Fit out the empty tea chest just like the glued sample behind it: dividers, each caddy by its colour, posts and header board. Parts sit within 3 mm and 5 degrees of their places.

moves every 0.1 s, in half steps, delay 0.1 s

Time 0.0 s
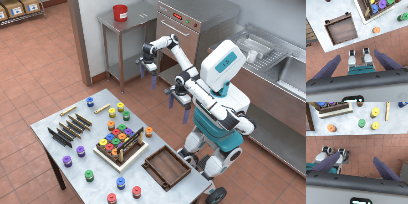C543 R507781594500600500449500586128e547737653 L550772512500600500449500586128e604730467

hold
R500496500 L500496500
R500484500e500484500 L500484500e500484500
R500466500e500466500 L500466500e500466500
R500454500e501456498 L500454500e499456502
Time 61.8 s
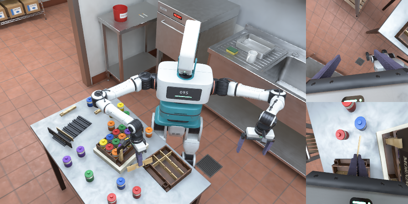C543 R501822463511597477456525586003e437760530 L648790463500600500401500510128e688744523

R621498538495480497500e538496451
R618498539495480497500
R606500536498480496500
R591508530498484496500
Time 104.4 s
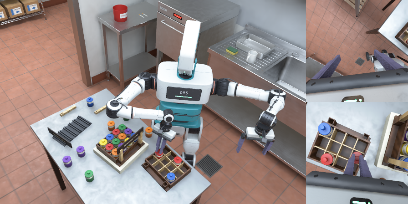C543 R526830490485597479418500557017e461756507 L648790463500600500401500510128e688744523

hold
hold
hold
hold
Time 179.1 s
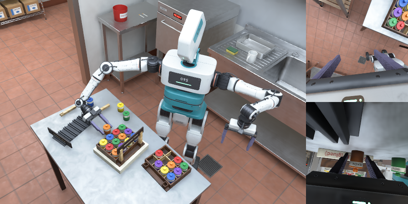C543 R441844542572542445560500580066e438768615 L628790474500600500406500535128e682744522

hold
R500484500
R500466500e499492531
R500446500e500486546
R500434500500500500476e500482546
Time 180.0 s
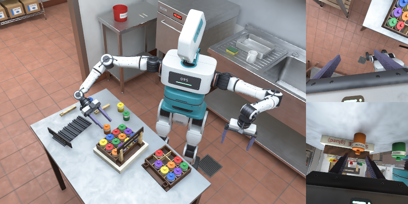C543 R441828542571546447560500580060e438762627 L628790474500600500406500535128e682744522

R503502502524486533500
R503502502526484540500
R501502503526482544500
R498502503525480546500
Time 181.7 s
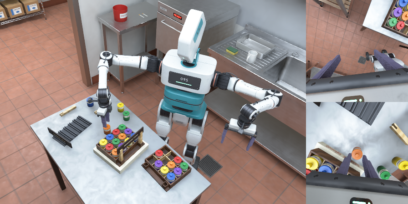C543 R440828543500600500524500597042e438751617 L628790474500600500406500535128e682744522

R499526502
R499528502
R500524500501502498460
R501516498500502500460
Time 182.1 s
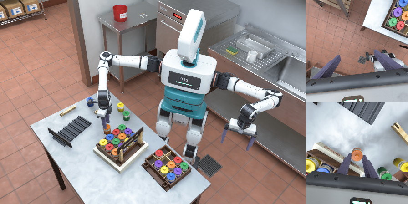C543 R440832543500600500524500597042e438752617 L628790474500600500406500535128e682744522

R501506498498500499460
hold
R499500502500500500475
R500500500
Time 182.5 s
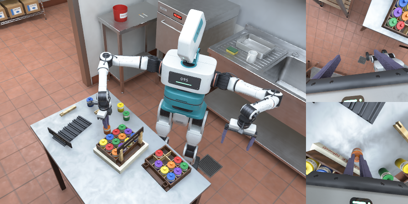C543 R440834543501600500525500597017e438752617 L628790474500600500406500535128e683744522

hold
hold
hold
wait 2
R500484500
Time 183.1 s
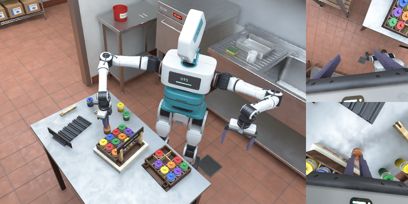C543 R440834543500600500525500597017e438752617 L628790474500600500406500535128e682744522

R500464500
R500440500
R502422501
R511402502e503474502
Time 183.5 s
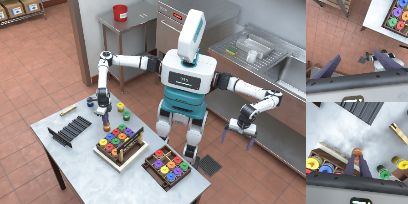C543 R440825543500600500525500597017e438751618 L628790474500600500406500535128e682744522

R524390504e504468501
R550400508
R576424513
R597456517501502498500
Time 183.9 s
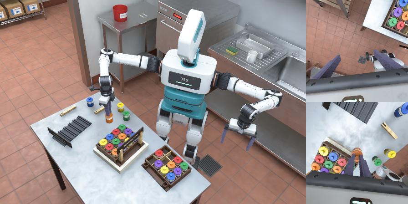C543 R448803544500600500525500597017e439746619 L628790474500600500406500535128e682744522

R615480520501504498500
R622496520
R625504519501502498500e507472468
R626510513e512462453
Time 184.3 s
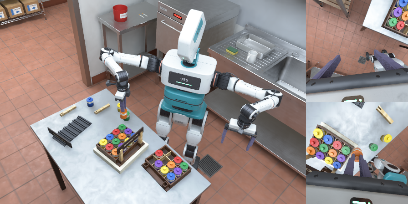C543 R472799548499600500527500596017e439743616 L628790474500600500406500535128e682744522

R625512500499502497500e519458433
R623512479499504497500e530454409
R616512457
R599512429499504497500
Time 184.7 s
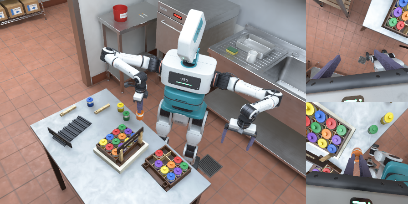C543 R498801547499600500529500596017e443733601 L628790474500600500406500535128e682744522

R578512403499504497500
R553512386e560490401
R532510377498502499500
R519510373497504498500
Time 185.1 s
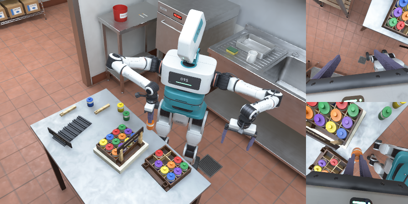C543 R513804526500600501530499595017e456728577 L628790474500600500406500535128e682744522

R510510371
R505510371496502499500
R506512374
R506520388497502501500
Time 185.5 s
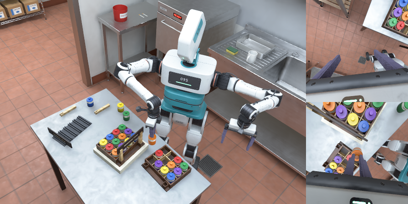C543 R515805499500600501532499595016e469732561 L628790474500600500406500535128e682744522

R504532408
R500550440
R498564467e521530480
R498558484
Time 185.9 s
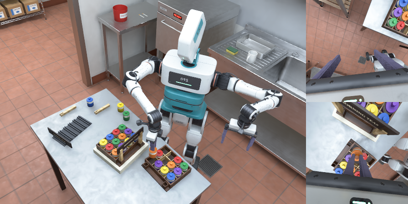C543 R516813483500600501533499594016e482739549 L628790474500600500406500535128e682744522

R499540494
R498520499
hold
hold
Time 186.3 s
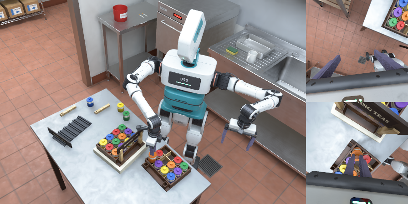C543 R516821482500600500533500594016e482743548 L628790474500600500406500535128e682744522

R500488500
R500480500
R502486501
R502498501499502502500
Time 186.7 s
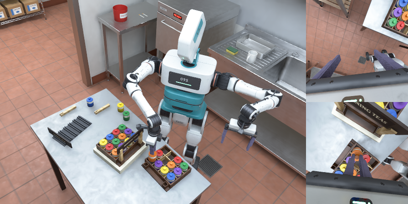C543 R516818482500600500533500594016e482742548 L628790474500600500406500535128e682744522

hold
R501500498500500500500
hold
hold
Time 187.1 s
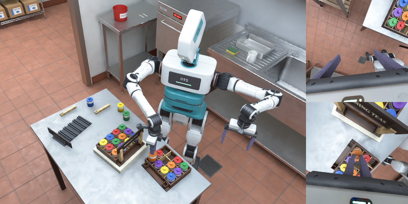C543 R516818482500600500534500594016e483742548 L628790474500600500406500535128e682744522

R502502501
R502506501
R500510500
R500512500499500497500
R500514500
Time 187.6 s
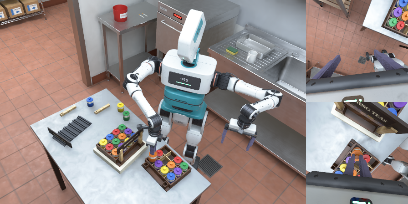C543 R516820482500600500534500594016e483743548 L628790474500600500406500535128e682744522

R499516502
R500518500
R500516500
R500508500
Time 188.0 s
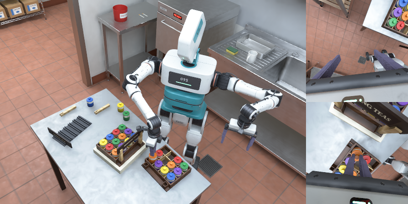C543 R516823482501600500534500594016e482744548 L628790474500600500406500535128e682744522

hold
hold
R500512500
R500524500
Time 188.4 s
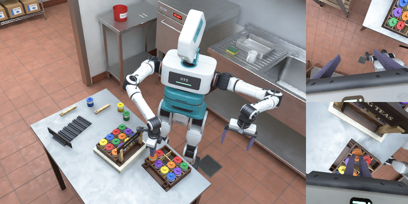C543 R516824482501600500534500594016e482745548 L628790474500600500406500535128e682744522

R500526500
R500520500500500500516
R500510500
hold
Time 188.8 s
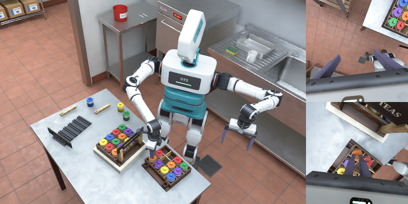C543 R516829482501600500534500594016e482748548 L628790474500600500406500535128e682744522

hold
hold
hold
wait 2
R500484500
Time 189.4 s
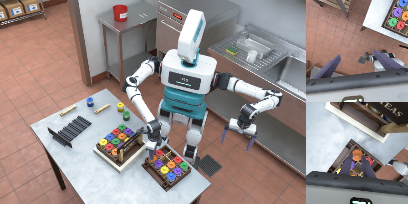C543 R516830482501600500534500594032e482748548 L628790474500600500406500535128e682744522

R500466500500500500510
R502450501
R500444507
R503456524500498500500
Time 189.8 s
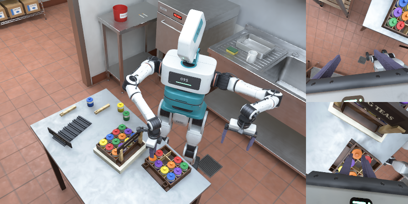C543 R517823482501600500534500594032e482745548 L628790474500600500406500535128e682744522

R506476548499496497500
R510492574499494494500
R513500595499492494500e439476548
R517504610499490494500e440476553
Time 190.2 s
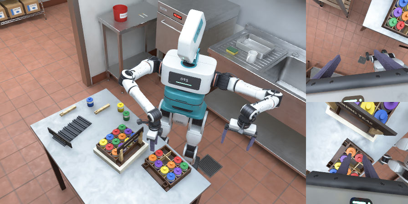C543 R518817492503600499531501595042e474739554 L628790474500600500406500535128e682744522

R516504622500490493500
R511504626501490491500
R503504625501488491500
R488506625501488491500
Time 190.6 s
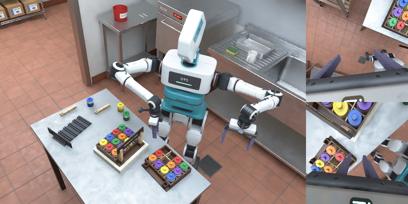C543 R521817517508600497524501597042e460735567 L628790474500600500406500535128e683744522

R472506621501488491500e435510596
R452504615501488491500e435518618
R434504605501488491500
R417506594503488492500
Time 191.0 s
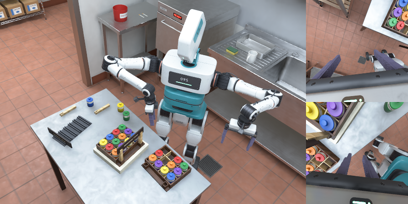C543 R515818543514599496515502599042e446738589 L628790474500600500406500535128e682744522

R405506580503488492500
R396504572503490492500
R393504565502490494500
R395504562503490495500
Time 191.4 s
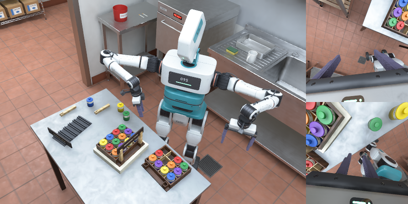C543 R496819561521598497507501600042e438752624 L628790474500600500406500535128e682744522

R401508557503490495500
R421520546502492497500
R443532534503494499500
R466536518e510518517
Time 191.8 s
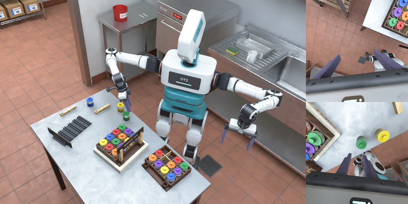C543 R476821573526597499500501600042e444763647 L628790474500600500406500535128e682744522

R486532507e503510509
R494518501500500500500
R499508502
hold
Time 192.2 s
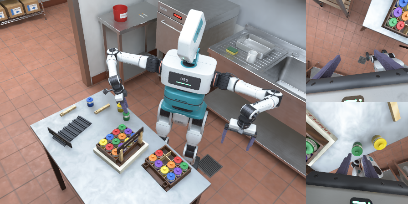C543 R472827575526597500499500600042e445765650 L628790474500600500406500535128e682744522

hold
R499512497
R499522497
R501526498
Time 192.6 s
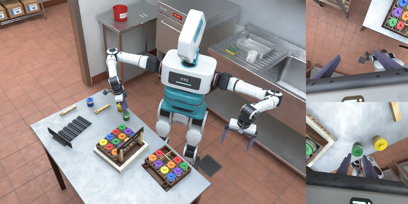C543 R472829575526597500499500600042e445765650 L628790474500600500406500535128e682744522

R500524500502500501460
R500516500502500501460
R499504497499500502460
hold
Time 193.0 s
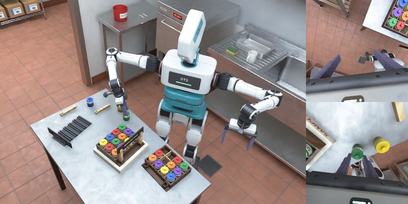C543 R472833575526597501499499600037e444764649 L628790474500600500406500535128e682744522

R500500500500500500474
hold
hold
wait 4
R500484500
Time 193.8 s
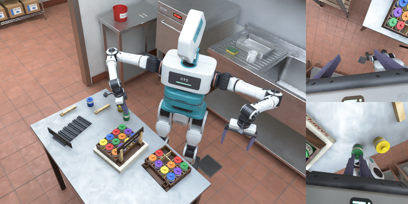C543 R472833575525597501499500600017e444764649 L628790474500600500406500535128e682744522

R501468498
R511452491500502500500
R526446479500504500500
R550458461500508500500
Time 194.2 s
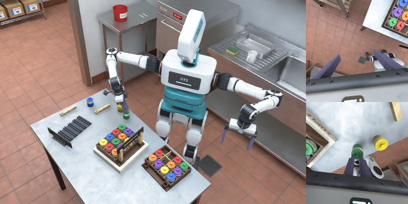C543 R473827574525597500499500600017e444763648 L628790474500600500406500535128e682744522

R570474443500512500500
R585480432498516499500
R594482426499518497500e482446391
R597482421499520497500e492434379
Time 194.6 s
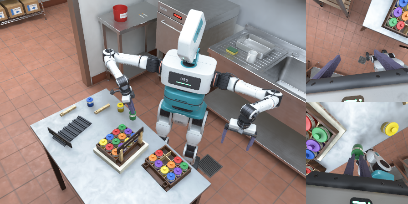C543 R486820563524597499508499600017e439756632 L628790474500600500406500535128e682744522

R593482416498520499500
R588482410498520499500
R583482406497518498500
R577480400497518498500
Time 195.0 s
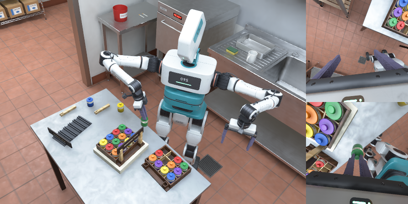C543 R506816545524597496522499598017e440742603 L628790474500600500406500535128e682744522

R569480394497520498500e554464392
R561482389498520499500
R553482386498520499500
R546482382496520499500
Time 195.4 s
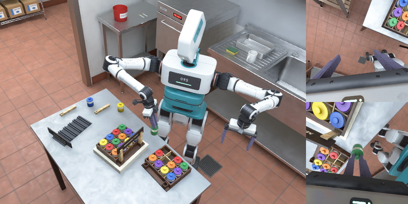C543 R522812523524597492535499594017e452735579 L628790474500600500406500535128e682744522

R540480380496520499500
R536480379497518501500
R532484384497518501500
R526498401497516501500e566506448
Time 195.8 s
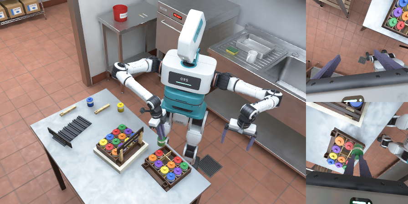C543 R531808498522597489548499588017e467734561 L628790474500600500406500535128e682744522

R519514421496512499500e554512459
R511538447496508499500
R504556469
R499552487
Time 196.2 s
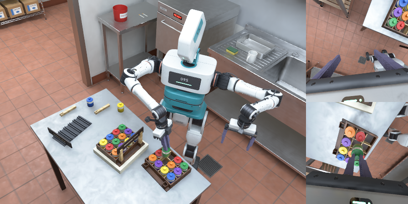C543 R537811481521597486556500583017e479737551 L628790474500600500406500535128e682744522

R498536496
R497520501500502500500
hold
R498500499
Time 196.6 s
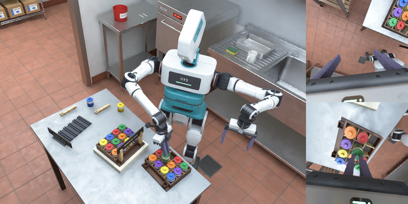C543 R537820480521597485557500582017e479742550 L628790474500600500406500535128e682744522

hold
hold
R497502501500498500500
R497506501
R497510501
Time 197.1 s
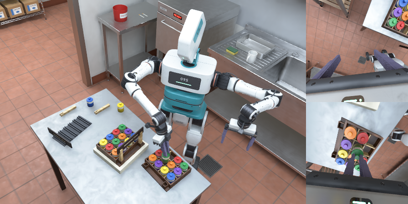C543 R536820480521597485556500583017e479742550 L628790474500600500406500535128e682744522

R498512499
R500516500
R500518500
R500518500
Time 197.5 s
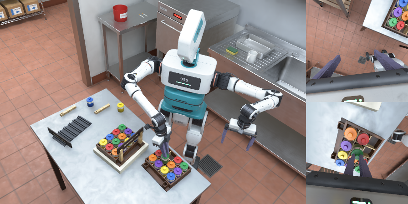C543 R536823479521597486556500583017e479744550 L628790474500600500406500535128e682744522

R500514500
R500508500
hold
hold
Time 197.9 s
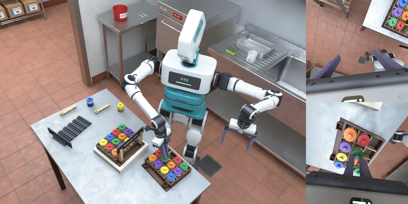C543 R536826479521597486556500583017e479745549 L628790474500600500406500535128e682744522

hold
R500512500
R500524500
R500526500
R500518500500500500515
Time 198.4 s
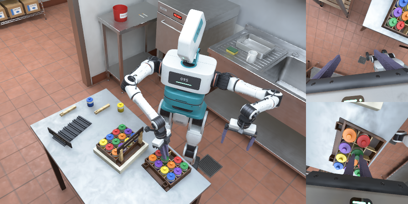C543 R536829479521597486556500583017e479747549 L628790474500600500406500535128e682744522

R500510500
hold
hold
hold
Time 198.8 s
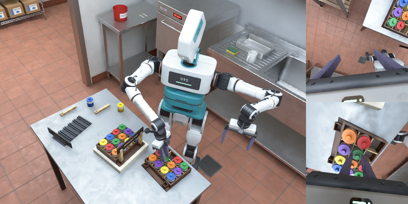C543 R536831479521597486556500583032e479748549 L628790474500600500406500535128e682744522

hold
R500484500
R500466500500500500510
R499450502
R498444506
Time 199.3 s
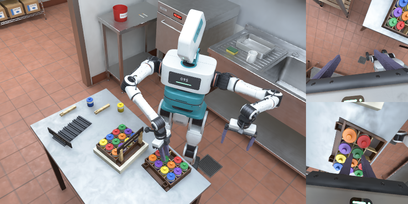C543 R536828479521597486556500583032e479746549 L628790474500600500406500535128e682744522

R493456522500498500500
R486474542500494500500
R477490566500490500500e453474538
R469498585500488500500
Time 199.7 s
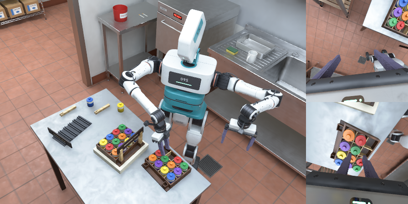C543 R534819484522597486555500584042e475741553 L628790474500600500406500535128e682744522

R465500602501488498500
R460502613503486499500
R459502617502484501500
R457502618502484501500
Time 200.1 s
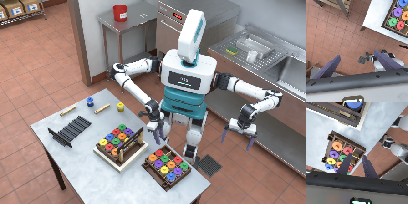C543 R527819505523596487547501588042e460737566 L628790474500600500406500535128e682744522

R453502616503484499500
R447502614503484499500e444510600
R442502611503484499500
R439502608502484501500
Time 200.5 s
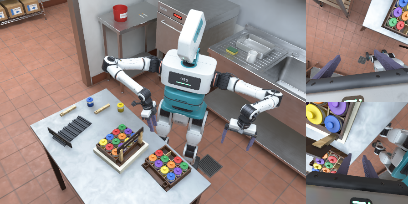C543 R517819530524596490536501593042e446738587 L628790474500600500406500535128e682744522

R434504605503484502500
R426504602503484502500
R421502599503484499500
R416502595503484499500
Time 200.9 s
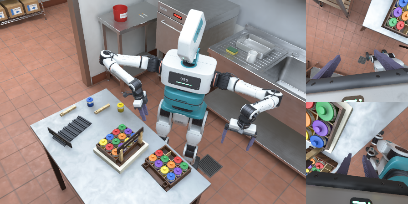C543 R503819553525597492525501597042e438747616 L628790474500600500406500535128e682744522

R412502590503482502500
R410504587503482502500
R407502584503484502500e548572605
R406502586503486502500e553568586
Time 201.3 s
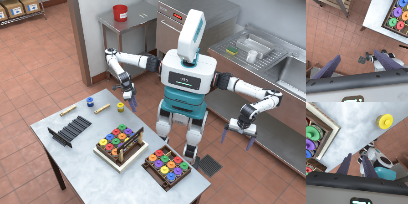C543 R485819573526596495513501599042e444763647 L628790474500600500406500535128e682744522

R412502580503486502500e550544570
R419506573503486502500e541508557
R434518559503488502500e532484548
R451530544503492502500e522478532
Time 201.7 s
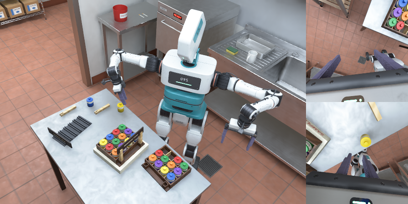C543 R466820590527596498502502600042e455773664 L628790474500600500406500535128e682744522

R472534524e512482518
R487532508
R496518502
R499506502
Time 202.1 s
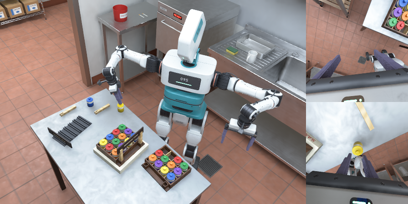C543 R460827596526597500499500600042e458770669 L628790474500600500406500535128e682744522

hold
hold
R500512500
R502524501
